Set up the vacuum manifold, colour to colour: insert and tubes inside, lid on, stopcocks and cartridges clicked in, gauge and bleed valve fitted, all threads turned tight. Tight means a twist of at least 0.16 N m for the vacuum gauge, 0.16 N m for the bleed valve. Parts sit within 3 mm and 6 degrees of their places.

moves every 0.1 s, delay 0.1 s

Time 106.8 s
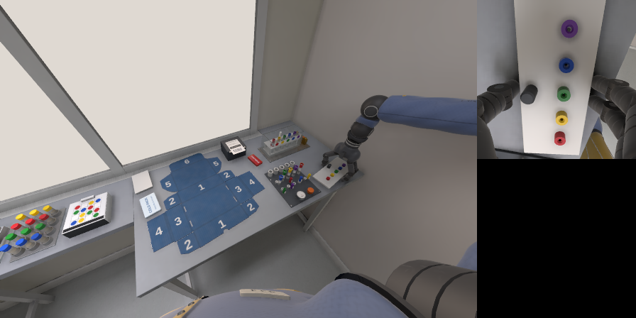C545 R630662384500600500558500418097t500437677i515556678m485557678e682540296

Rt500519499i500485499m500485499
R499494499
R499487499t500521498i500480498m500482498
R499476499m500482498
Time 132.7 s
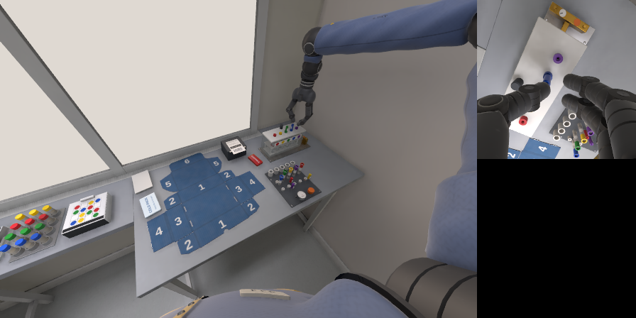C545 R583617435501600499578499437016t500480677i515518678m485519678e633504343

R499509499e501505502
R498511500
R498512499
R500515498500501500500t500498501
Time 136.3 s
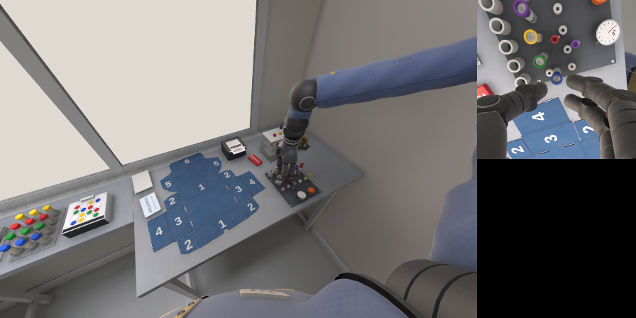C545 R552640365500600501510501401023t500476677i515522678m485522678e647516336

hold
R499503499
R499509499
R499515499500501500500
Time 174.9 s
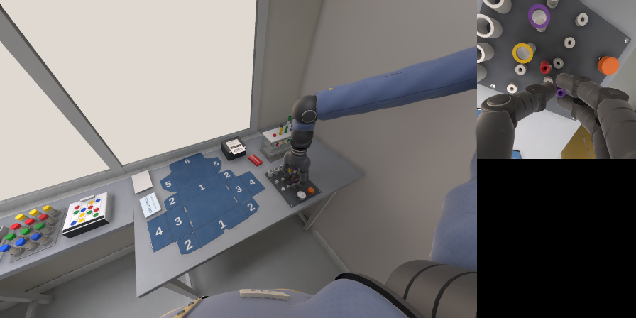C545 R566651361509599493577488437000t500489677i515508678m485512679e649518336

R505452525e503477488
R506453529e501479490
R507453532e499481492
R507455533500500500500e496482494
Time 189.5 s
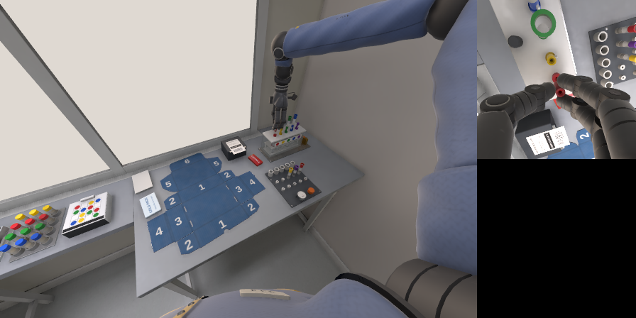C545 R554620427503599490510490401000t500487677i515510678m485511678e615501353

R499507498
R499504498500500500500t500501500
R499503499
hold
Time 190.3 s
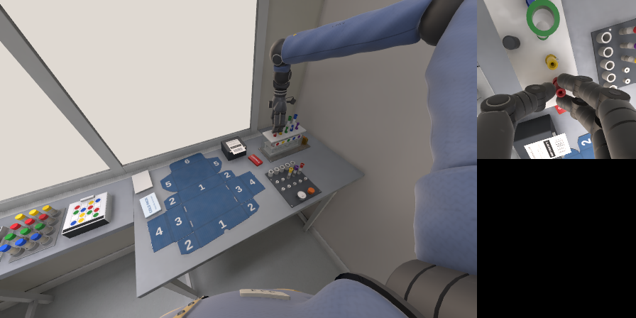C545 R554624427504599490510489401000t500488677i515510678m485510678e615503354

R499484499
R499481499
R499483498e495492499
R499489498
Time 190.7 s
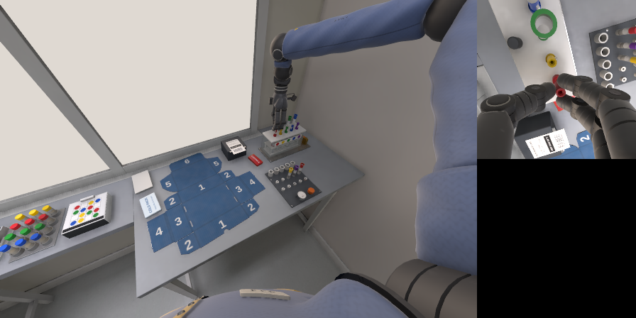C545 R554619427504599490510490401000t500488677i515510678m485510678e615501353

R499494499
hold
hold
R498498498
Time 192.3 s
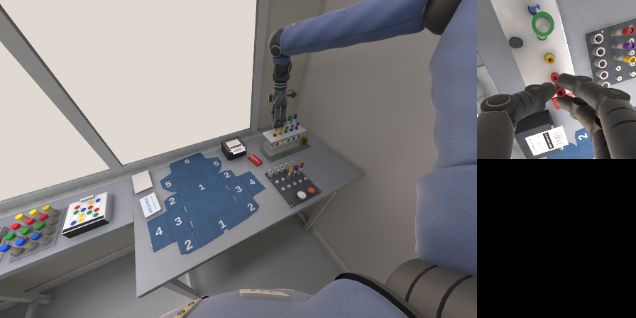C545 R553617427507599489510488401000t500488677i515510678m485510678e611498353

R498502498498499491500e463491510
R498503499498499491500
R498503499498500490500e463498511
R498503499498500490500
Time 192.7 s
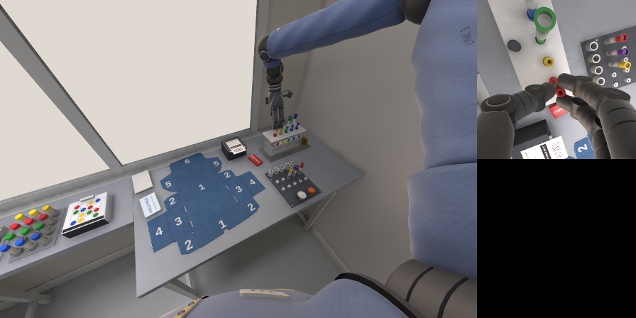C545 R554618427519597485509484402000t500488677i515510678m485510678e598494357

R498503499498499491500e462500510
R498503498498499491500e462499508
R498504498499500493500e467500507
R498506498499500495500e475502506
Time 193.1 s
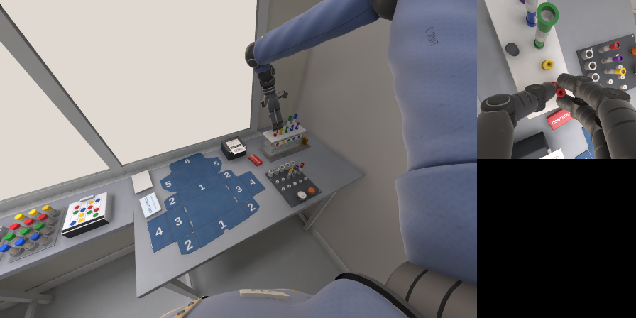C545 R554620427531593482507479402000t500488677i515510678m485510678e584492360

R499508499e485506505
R500507499
R500506499
R499504499
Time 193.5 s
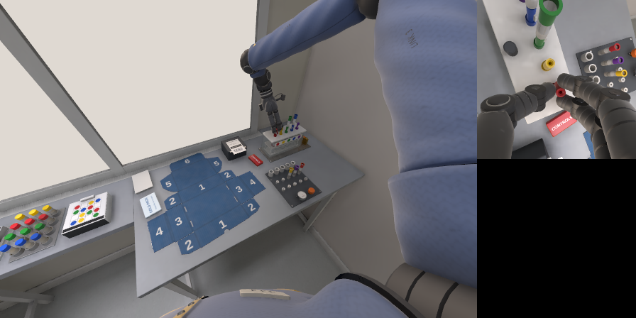C545 R554623427535592481506478403000t500488677i515510678m485510678e578492362

hold
R499500498
hold
hold
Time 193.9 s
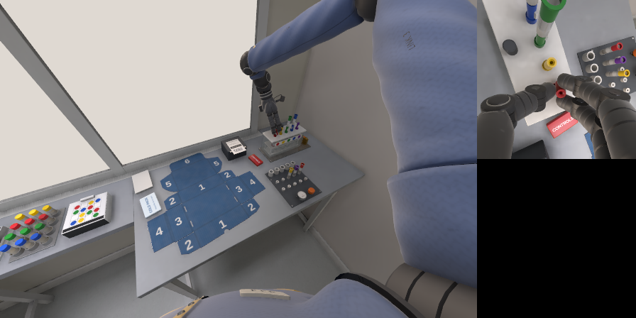C545 R554625427535592481506478403000t500488677i515510678m485510678e578493362

R499495498
R499490498
R499484499
R499481499
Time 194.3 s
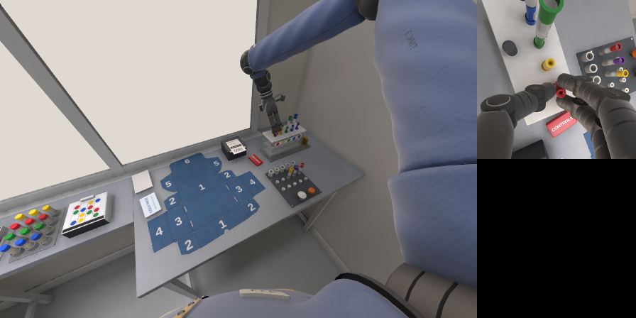C545 R554623427535592481506478403000t500488677i515510678m485510678e578492361

R499483499
R499488498
hold
hold
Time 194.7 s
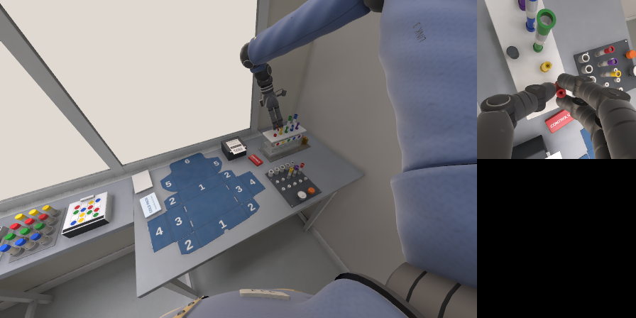C545 R554617427535592481506478403000t500488677i515510678m485510678e578489360

hold
hold
hold
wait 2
R499500499502500499500
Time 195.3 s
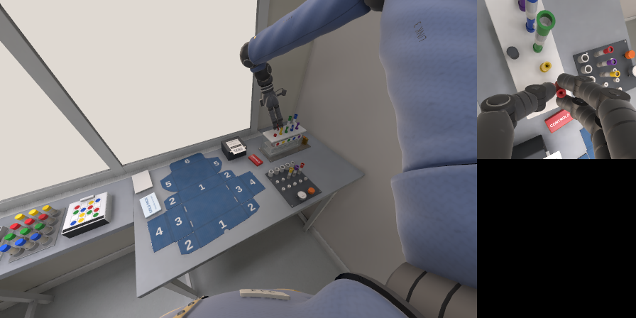C545 R554617427535592481506478403000t500488677i515510678m485510678e578489360

R499502499505499499500
R499504498507498499500
R499504498508498500500
R500505497509499500500
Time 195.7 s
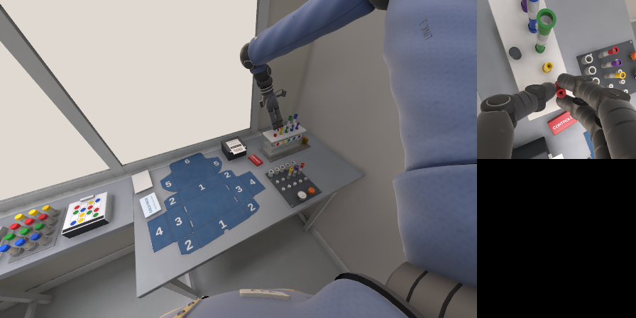C545 R554619427537592487507483402000t500488677i515510678m485510678e580488359

R499505498509499499500
R499505498509498499500
R498505498508498500500
R499507498506499500500
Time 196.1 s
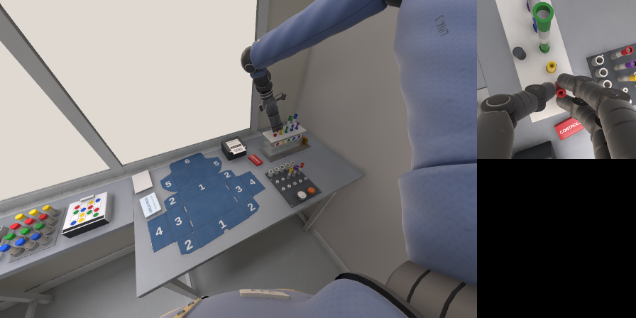C545 R554621427538592500509496401000t500488677i515510678m485510678e585487357

R498508498504499500500
R498508499e497506504
R499507499
R499506498
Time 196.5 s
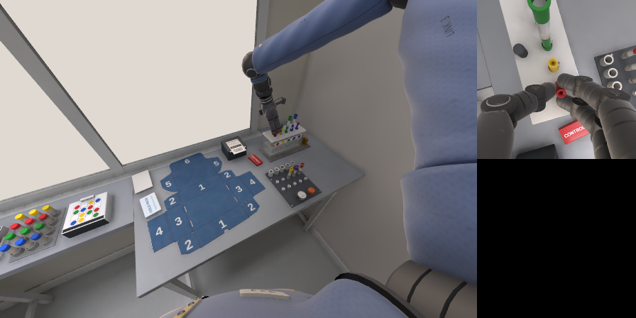C545 R553625427538592506511502401000t500488677i515510678m485510678e587488357

R500505498
R500504499
hold
hold
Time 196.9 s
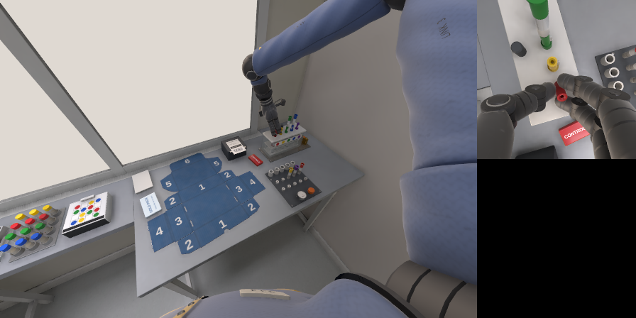C545 R554626427538592506511502401000t500488677i515510678m485509677e587489358

R500499499
R500494499
R500488499
R499482498
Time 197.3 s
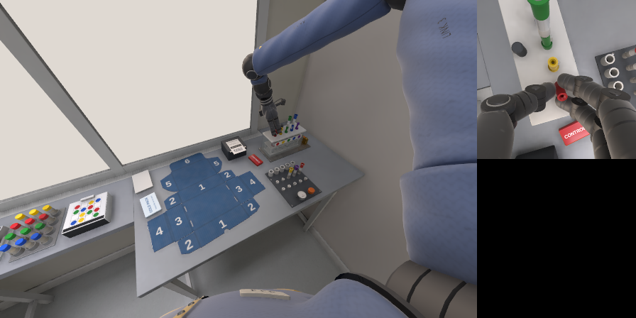C545 R554626427538592506511502401000t500488677i515511678m485509677e587488358

R499483498499501502500
R500488498498501505500
R501493499497500506500
R501496500497500507500
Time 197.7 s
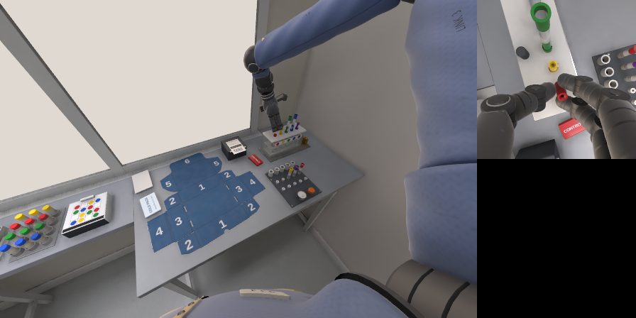C545 R554620427535594504510501400000t500488677i515511678m485510678e591486355

R500497500497500507500
R501496499497500507500
R500496499497500507500
R500496499497501507500
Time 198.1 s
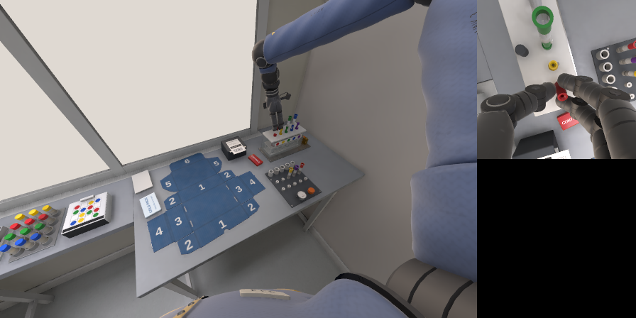C545 R554619427525597500510498401000t500488677i515511678m485510678e597487353

R500497499497501507500
R500496499497500507500
R501496499497500507500
R500496500498501507500e517512500
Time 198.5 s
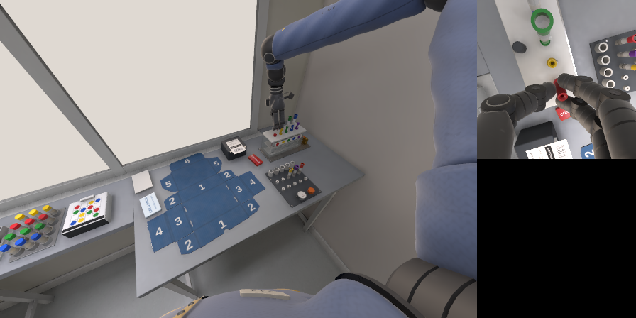C545 R554619427515599496510494401000t500488677i515511678m485510678e604489352

R500497499497501507500e519517501
R501497499497500507500
R501497499498500506500e514514501
R499497499498500504500
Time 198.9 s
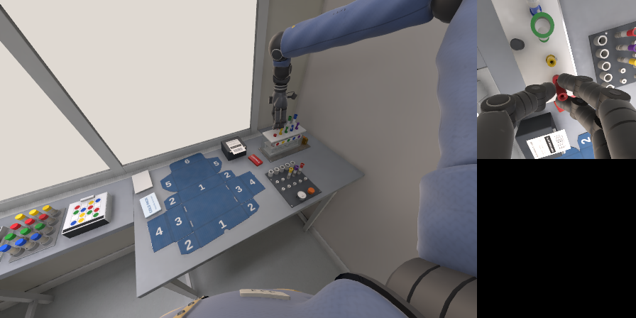C545 R554618427505600492510491401000t500488677i515511678m485510678e612493351

R499498499499500502500
hold
R499498498
hold
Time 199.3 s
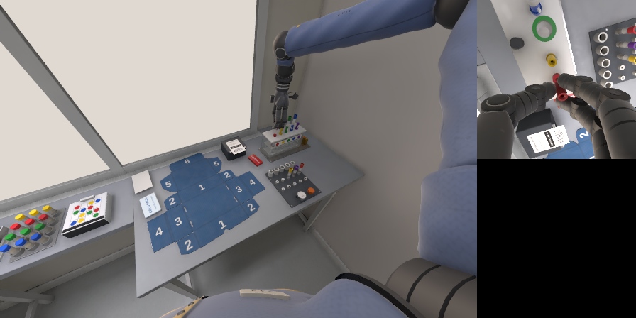C545 R554618428501600490510490401000t500488677i515511678m485510678e614495351

hold
R499500499499500502500
R499502499498500503500
R499503499498500504500
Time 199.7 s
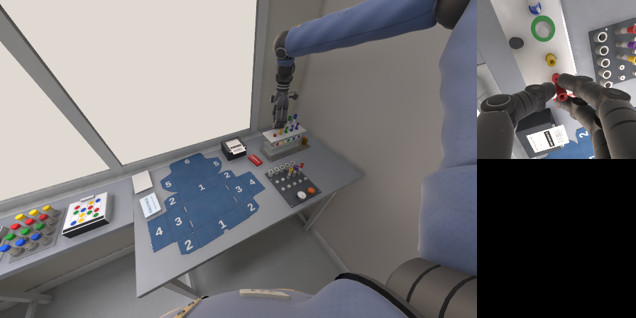C545 R554618427500599490510490401000t500488677i515511678m485510678e615496351

R499503500498501504500
R500503499497501505500
R500503499497500505500
R500503499497500505500
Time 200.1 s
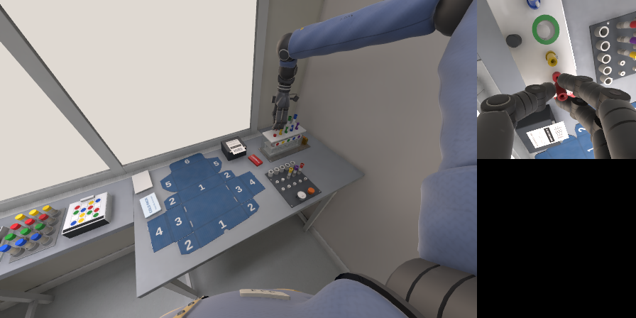C545 R554620428494599486510487401000t500488677i515511678m485510678e617499351

R500503499497500504500
R499506499498500503500
R498508498
R499508498
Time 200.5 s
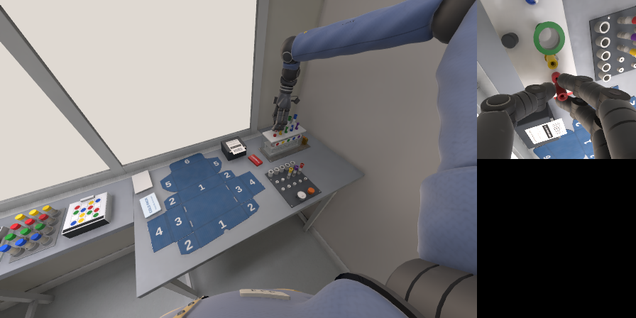C545 R554622428488598482511484402000t500488677i515511678m485510678e619502351

R499505499
R499504499
R499503499
hold
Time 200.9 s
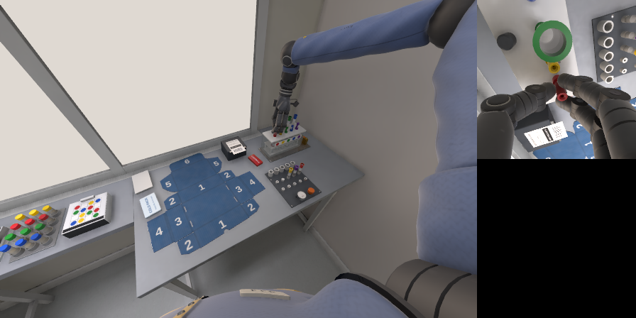C545 R554626428488598482511484402000t500488677i515511678m485510678e619504352

hold
R499499498
hold
hold
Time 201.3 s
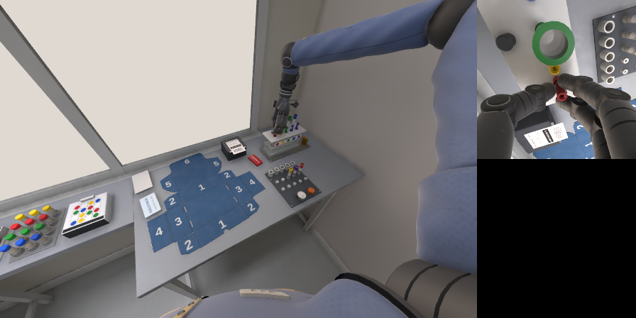C545 R554626428488598482511484402000t500488677i515511678m485510678e619505352

hold
hold
Rt500497500i500503500m500504501
Rt500493500i500507500m500507501
Rt500493500i500507500m500508500
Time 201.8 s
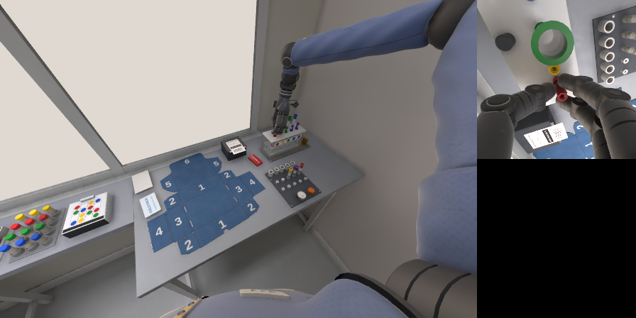C545 R554626428488598482511484402001t500487677i515511678m485510678e619505352

Rt500495500i500507500m500507500
Ri500503500m500504500
Rm500501500
hold
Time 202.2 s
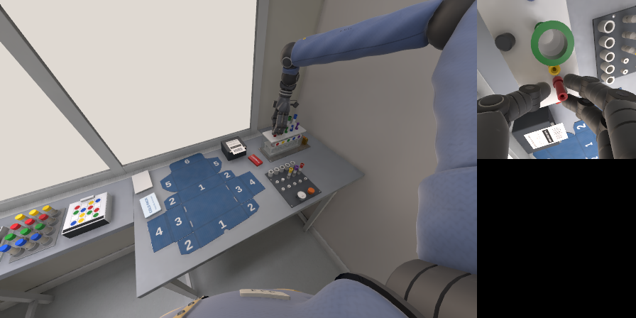C545 R554627427488598482511484402016t500480677i515519678m485519678e619505352

R499495498
R500491496
R500485496
R499479497
R498478496502500499500
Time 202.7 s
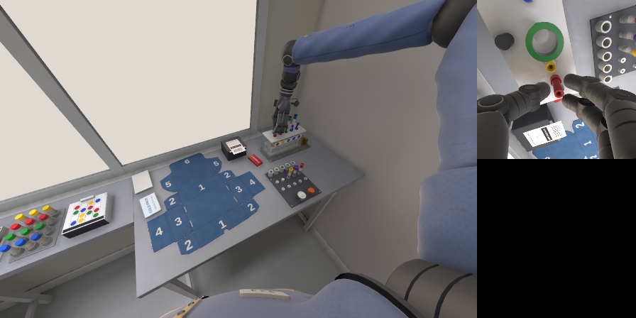C545 R554624427488598482511484402016t500480677i515519678m485519678e620503351

R498484493504500497500
R500491490507500495500e505490492
R500495488509500494500
R499497487509500494500
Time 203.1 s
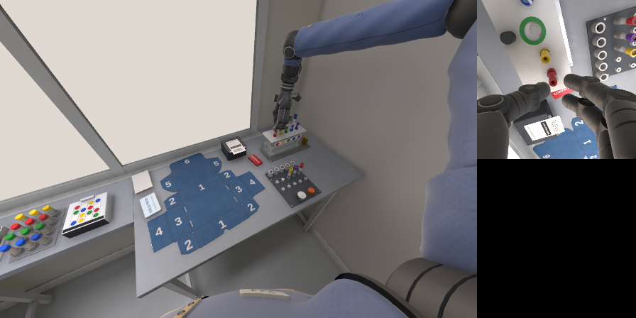C545 R554617425491599488511489401016t500480677i515519678m485519678e622498348

R498497489508500494500
R499500493505500496500
R499503496503500498500
R499508498
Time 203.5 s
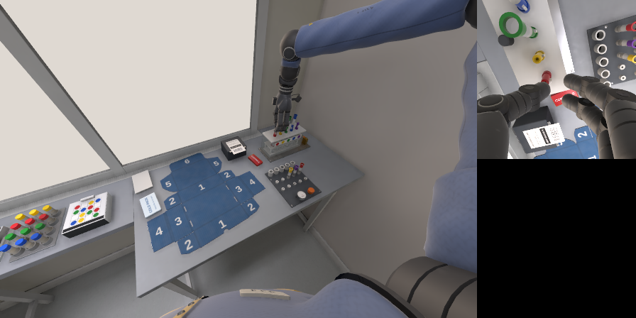C545 R554617421499600499510499401016t500480677i515519678m485519678e624495345

R499511499e501513506
R499512499e503517507
R500514498e504521508
R500516498e502519508
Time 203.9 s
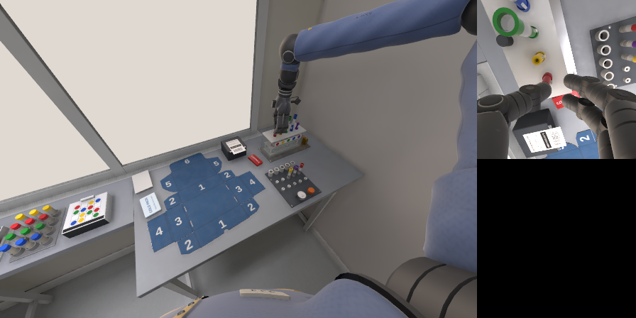C545 R554620422500600501510501401014t500482675i515519678m485519678e626498346

R500516498t500496503e499515507
R500510496
R501500495497500499500t500493504
R501488495t500493504
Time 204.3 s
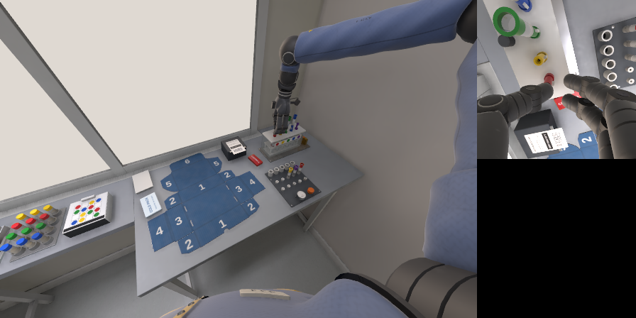C545 R554620423500600503510503401013t500484674i515519678m485519678e627501347

R500474496t500494504
R498470497t500499501
R498481497t500502499
R499494497t500503498
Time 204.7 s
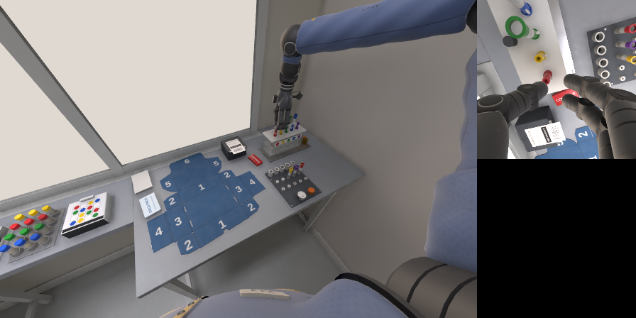C545 R554612421500600500510500401020t500477679i515519678m485519678e627497344

hold
hold
hold
R500499493t500497500i500503500m500503500
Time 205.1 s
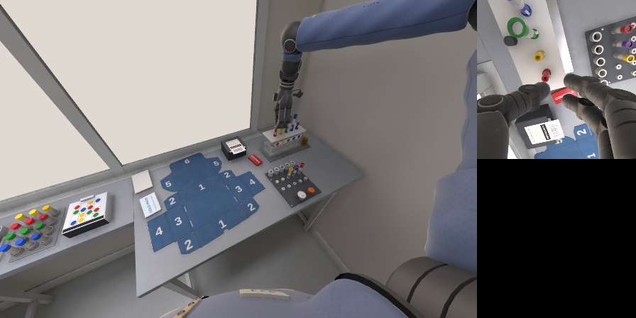C545 R555612421500600500510500401017t500480677i515519678m485519678e627497344

R502500485
R506507474m500503500e517504491
R509514465e523508488
R510521458e527513487
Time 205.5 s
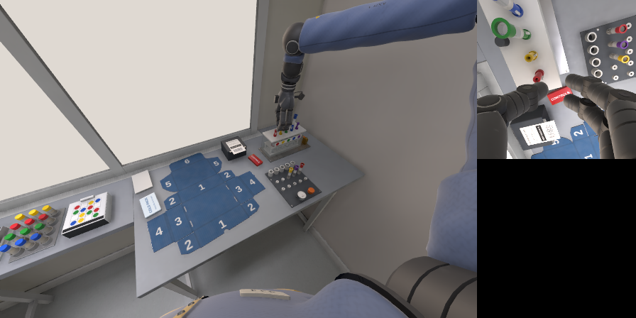C545 R556613415501600500510500401022t500477677i515521678m485521678e631497342

R510524456e528516487
R510526455e528517487
R510527455e527519487
R510527457e525519487
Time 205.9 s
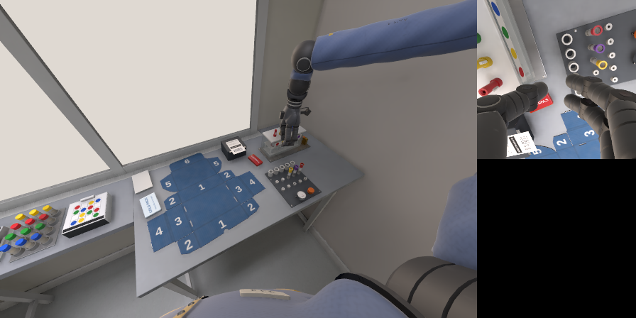C545 R560623398501600501510500401023t500477677i515522678m485522678e642502336

R510526459e523519488
R508522466e519516490
R506519473500501500500e514514493
R503514482
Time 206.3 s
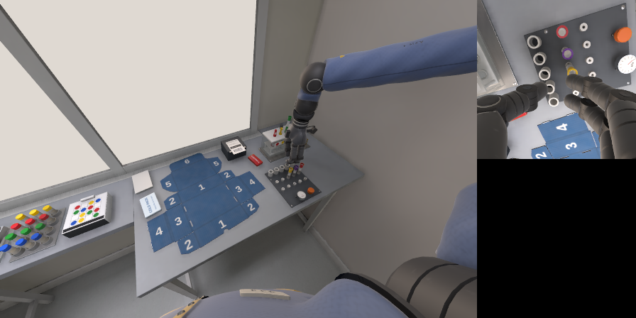C545 R564635381500600500510500401023t500477677i515522678m485522678e650509331

R501510489
R500505495
hold
hold
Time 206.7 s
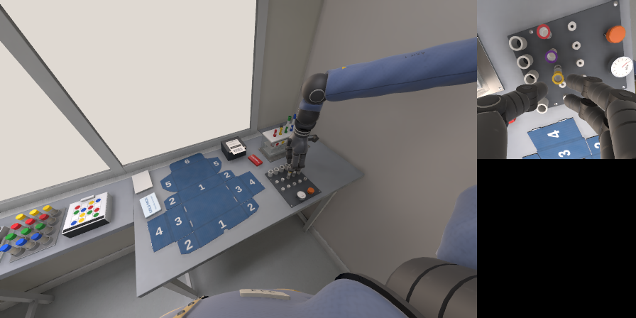C545 R565640376501600501509500400023t500477677i515522678m485522678e653512330

hold
R499503498
R499508498
R499514498499499501500
R499517499e504518503
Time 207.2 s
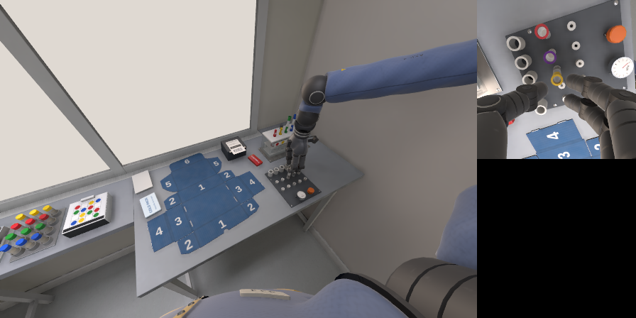C545 R565642376500600500509500400023t500477677i515522678m485522678e653513330

R500514499500500500500e506520502
R500509498e506519501
R499503499
hold
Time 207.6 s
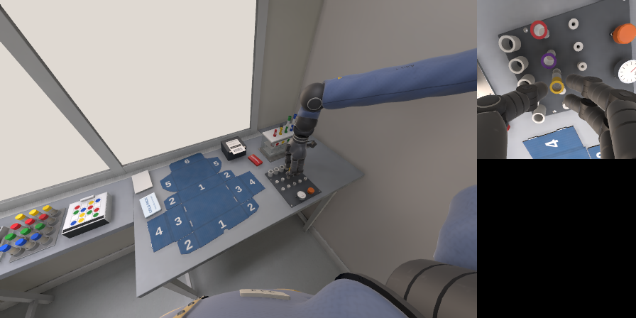C545 R565648376500600499510499401023t500477677i515522678m485522678e654519331

hold
hold
Rt500506500i500495500m500495500
hold
Rt500506500i500495500m500495500
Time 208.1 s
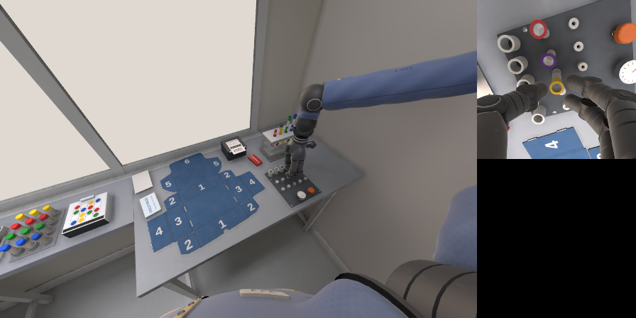C545 R565648376500600500510500401020t500478677i515521678m485521678e654520332

Rt500506500i500494500m500495500
Rt500506500i500495500m500495500
Rt500501500i500499500m500495500
Rm500494500
